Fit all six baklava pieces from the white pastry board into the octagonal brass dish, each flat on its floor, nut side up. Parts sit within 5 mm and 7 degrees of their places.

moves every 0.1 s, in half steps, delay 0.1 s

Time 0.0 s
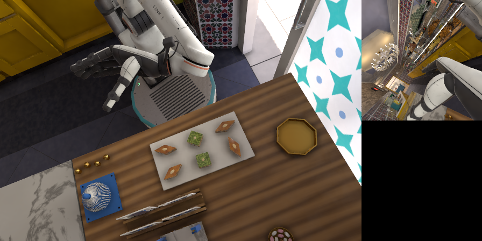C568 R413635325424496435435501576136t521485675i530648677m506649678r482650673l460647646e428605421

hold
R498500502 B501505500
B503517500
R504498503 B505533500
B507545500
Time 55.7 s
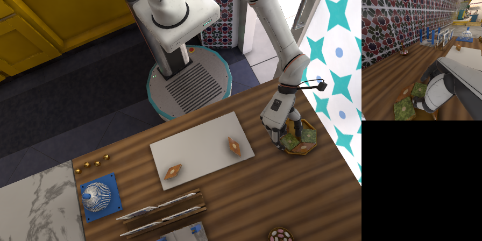C568 R559739306536580452419501441036t522526676i521607678m509562605r486559591l469557580e506610403

R411448515504528503500m500500501r500499502l500500502
R390468518504536503500r500499502l501500502
R382486517504538503500
R379492515506538503500l501499501
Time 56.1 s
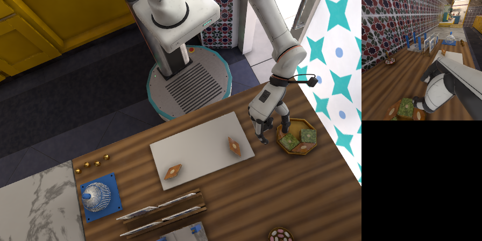C568 R538729309525581447408502460036t522526676i521607678m509561605r486557593l469557583e498601405

R379500515506540503500l500499501
R383506511504538503500l500499501
R409520501504530503500
R439528489504520501500
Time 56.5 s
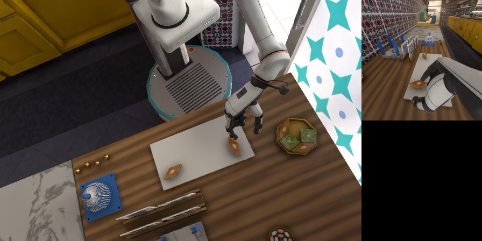C568 R513729312510583445401502487036t522526676i521607678m509562606r486557593l469556584e493599403

R469524487502512502500
R489512492
R498504498
hold
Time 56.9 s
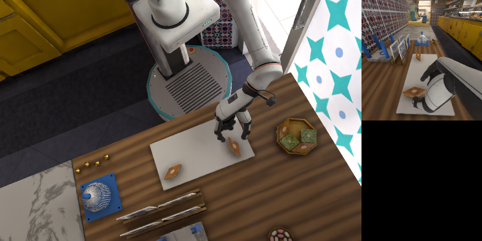C568 R507734309505583445400502494037t522526676i521607678m509562606r486557593l469556584e493602399

hold
hold
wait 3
R501512492500498498500
R503526482498496498500
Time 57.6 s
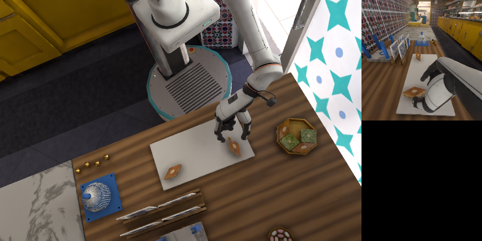C568 R507734309505583445400502494037t522526676i521607678m509562606r486557593l469556584e494602399

R501534478
R499530482
R498520486
R499514490
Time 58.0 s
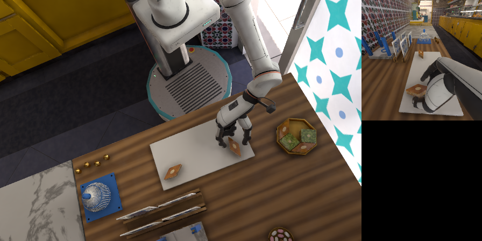C568 R508742304506583445400502492037t522526676i521607678m509562606r486557593l469556584e496608394

hold
hold
hold
Rt499505500i500495500
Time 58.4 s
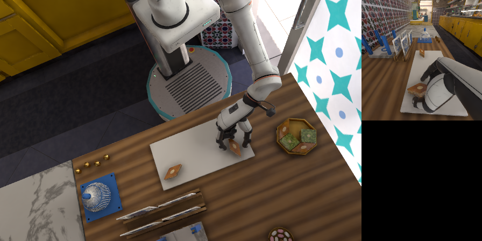C568 R508743303506583445400502492037t522526676i521607678m509562606r486557593l469556584e496609394

Rt499511500i500489500
Rt500511500i500489500
Rt500510500i500488500
Rt500509500i500490500
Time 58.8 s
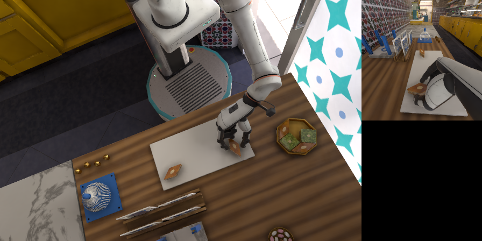C568 R508743303506583445400502492021t521537676i522596678m509562605r486557593l469556584e496609394

Rt500503500i500499500
Rt500500499i500498499m500500498r500500499l501500499
Rm500500496r500500496l501501497
Rt500504499i500493499m500499495l501501496
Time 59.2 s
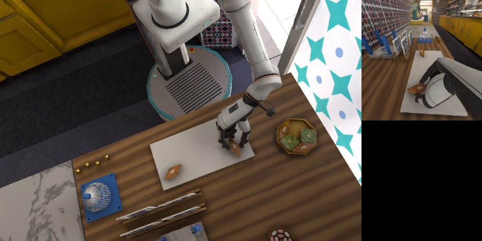C568 R508743303506583445400502492018t521538676i521594678m509562605r486557593l470556584e496609394

R498496500t501505500m500500496r500500496
R498488500i501496500m500500496r500501497l500500498
R498476502i501496499m500501497l500500498
R498466502r499501498
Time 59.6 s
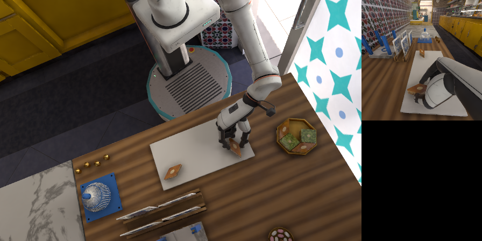C568 R508741303506583444400502492017t521538677i522592679m509562599r486558588l470557580e495607395

R498460502t500504499
R498460502
R498468502
R500482500
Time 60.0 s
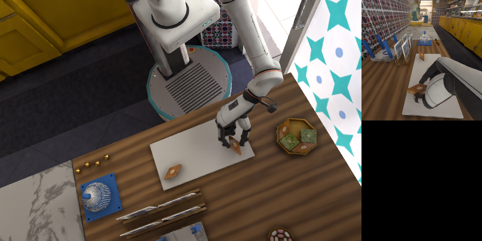C568 R508734303507583444400503492017t521539677i522592678m509562598r486558587l470557579e493603397

R500492500
hold
R498498502
hold
R506492503500498500500
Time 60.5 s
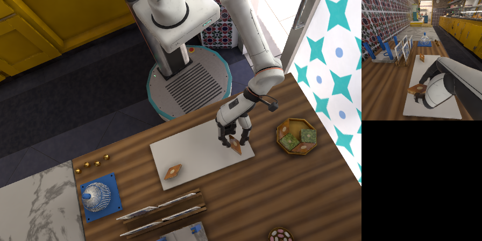C568 R508732303506583445400502492016t521539676i522591678m509562598r486558587l470557579e492602398

R521482507500494500500
R546476517500488500500
R575482525500480500500
R597488528500474500500
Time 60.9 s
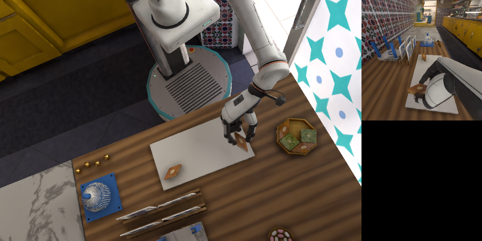C568 R516729306510583445401502485016t521539676i522591678m509562598r486558587l470557579e493601400

R601492531500474500500
R603494531500474500500
R603496531500472498500
R601498531500472498500
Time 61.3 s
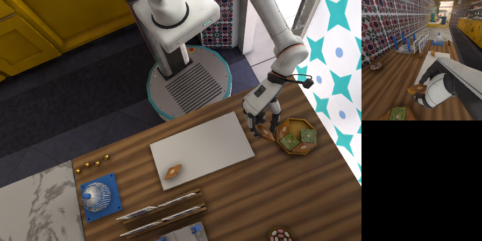C568 R539727312520583448406501466016t521539676i522591678m509562598r486558587l470557579e499601406

R601500531500472498500
R603504529500472498500
R601510527500472498500
R581518524500478498500
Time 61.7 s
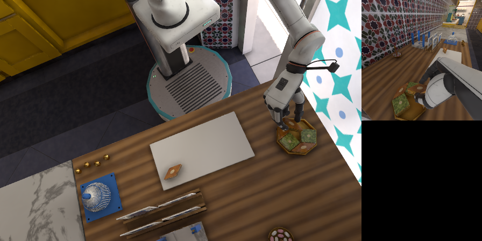C568 R563728319530583454415502447016t521539676i522591678m509562598r486558587l470557579e506604410

R554528518500484498500
R527528510500490498500
R508520501
R498508500t501504499
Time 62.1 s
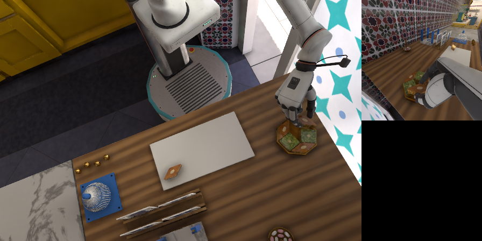C568 R574734322534584457421502439016t521539676i522591678m509562598r486558587l470557579e511610411

hold
hold
hold
hold
hold
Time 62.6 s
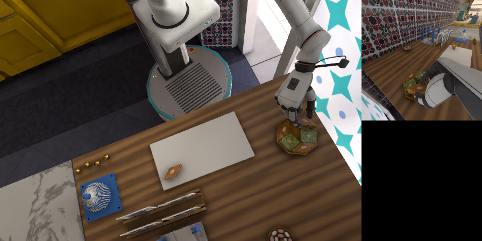C568 R574735322535583457421502439015t522540676i522591678m509562598r486558587l470557579e512610411

hold
R496498499
hold
R496498499
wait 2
R498500500
R498504500
R498514500
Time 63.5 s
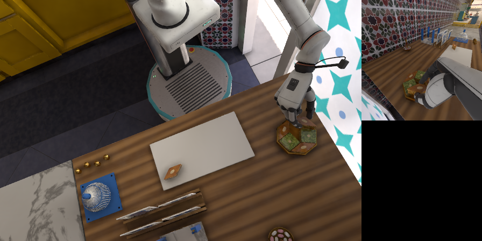C568 R574736322535583458421502439015t522540676i522591678m509562598r486558587l470557579e512611411

R498522500
R498528500
R498526500
R498516502
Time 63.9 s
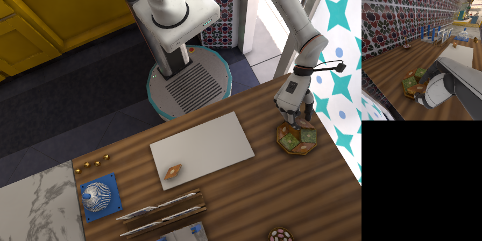C568 R574742322535584458421502439015t522540676i522591678m509562598r486558587l470557579e514614409

R498504502
hold
R498498500
hold
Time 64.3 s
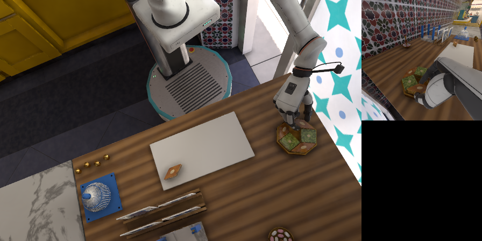C568 R574743322535583457421502439015t522540676i522591678m509562598r486558587l470557579e514615409

hold
R502502502500502500500t501502500i500498500
R505506505500506500500t500501500i500499500
R503506505t500499500i500501500
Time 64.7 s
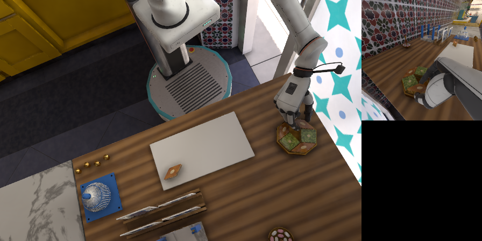C568 R575743322534583457420502440016t522540676i522592678m509562598r486558587l470557579e515615409

Rt500499500
Rt500498500i500502500
Rt500497500i500503500
Rt500494500i500507500m500500501r500500501l500500501
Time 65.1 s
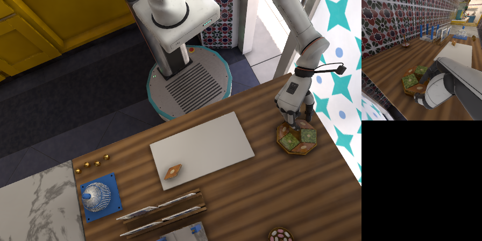C568 R575744322534583457419502441019t521537676i522594678m509562598r486558587l470557579e516617409

Rt500491500i500510500m500500503r500500503l500500502
Rt500494500i499508500m500499505l500500502
Rm499499505r500500503l500500502
Rt500499500m499500504r500500503l501500502
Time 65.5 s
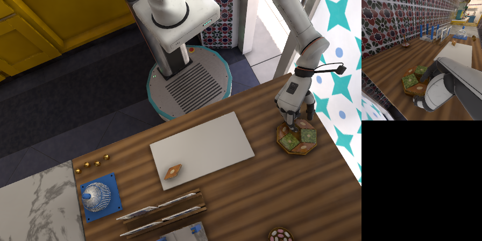C568 R575744322534583457419502441031t521530676i522603678m509562602r486558589l469557581e516617409

R496496501r500500503l501500502
R494478501l501500502
R484458498500504500500m500500501r500499502l500499502
R453446489500512500500
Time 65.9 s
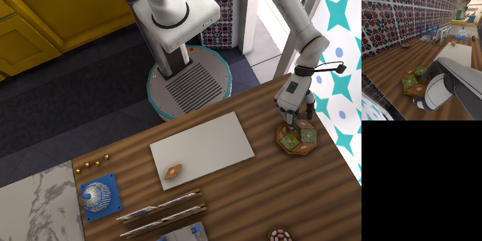C568 R574740322533583456419502442032t521529676i521604678m509562605r486558593l469556584e514614410

R418450480500520500500l501499501
R395460475498526498500
R383474473498530498500
R379486470498532500500
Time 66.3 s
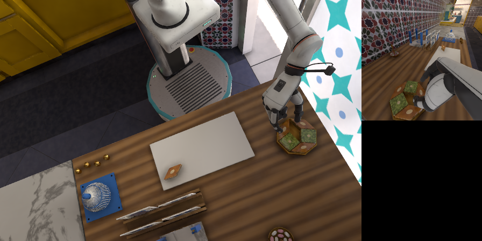C568 R553731317526582450410503457032t521529676i521604678m509561605r486557594l470555585e505605409

R375490470496532501500
R375492470496532501500
R375494470498534502500
R375496468498534502500
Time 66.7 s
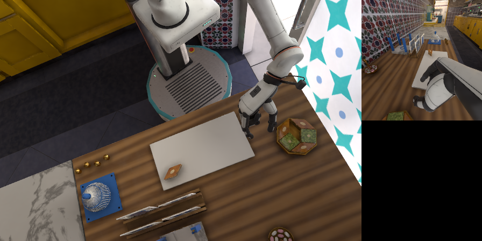C568 R529729311516581444403503476032t521529676i521604678m509561605r486557594l470555585e499602405

R375498468496532501500
R377498468496534501500
R375500470498534502500
R379502468498532502500
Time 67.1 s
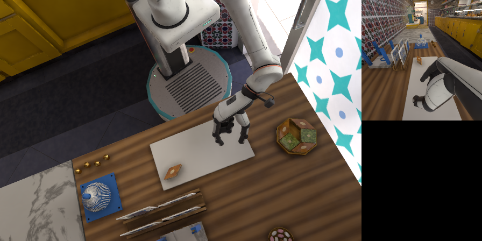C568 R498729303500580440400503504032t521529676i521605678m509561605r486557594l470555585e490601397

R379502468495532503500
R378502466495532503500
R380504466498532502500
R382506465498532502500
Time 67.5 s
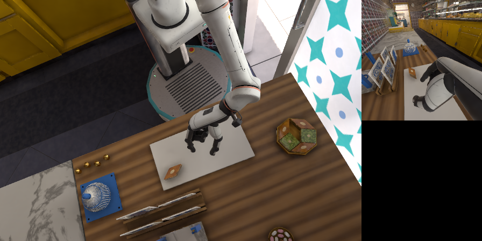C568 R471730296485579440404502527032t521529676i521605678m509561605r486557594l470555585e481603389

R384510465497530504500
R408516466497522504500
R434520470498516502500
R464516481498508502500
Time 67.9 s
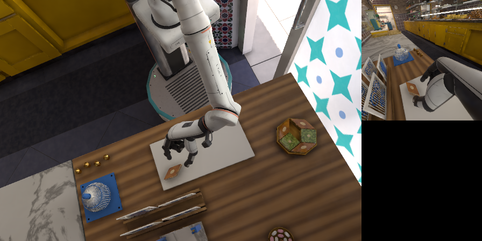C568 R451733289475578443409501542032t521529676i521605678m509561605r486557594l470555585e475608382

R483510490
R496504497
hold
hold
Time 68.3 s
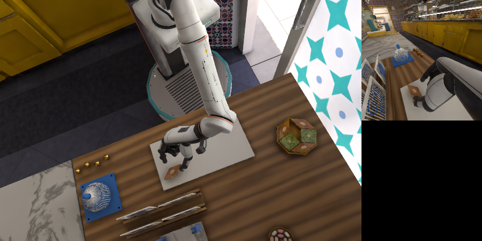C568 R448735287473578443410501544032t521529676i521605678m509561605r486557594l470555585e474612379

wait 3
R502498502
hold
hold
R500498502
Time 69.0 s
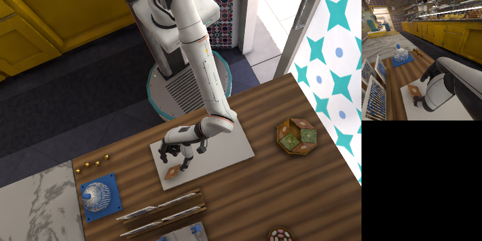C568 R448735287473577443410501544032t521529676i521605678m509561605r486557594l470555585e474612379

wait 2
R493510491498504500500
R488522482
R487528478500504500500
R491524480
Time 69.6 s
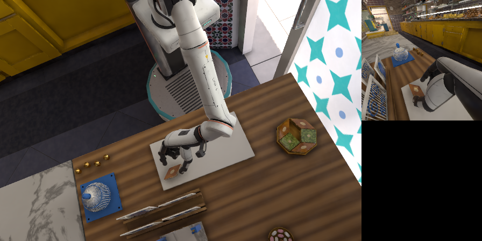C568 R446739284472577443411501546032t521529676i521605678m509561605r486557594l470555585e474615376

R492518487
R493512491
R497504495
hold
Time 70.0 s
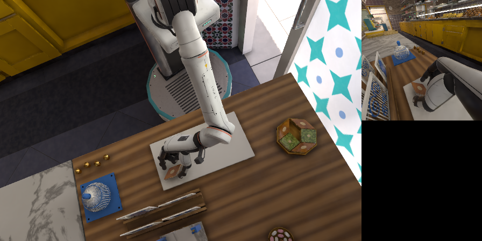C568 R445743280471577443412501547032t521529676i521605678m509561605r486557594l470555585e473620373

hold
hold
Rt500505500i500493499
Rt500511500i500488499
Rt500511500i500487500
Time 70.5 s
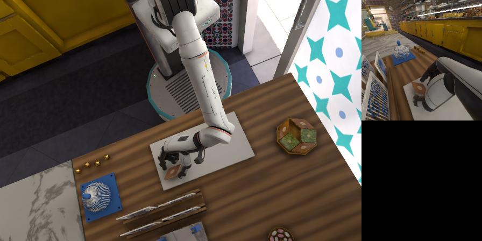C568 R445743281471577443412501547028t521532676i521601678m509561605r486557594l470555585e473620373

Rt500510500i500489500
Rt500500499i500499500m500501500r500500499l500500499
Rt500500499i500500499m500501497r500501496l500501497
R500498502m500500496r500500496l501501496
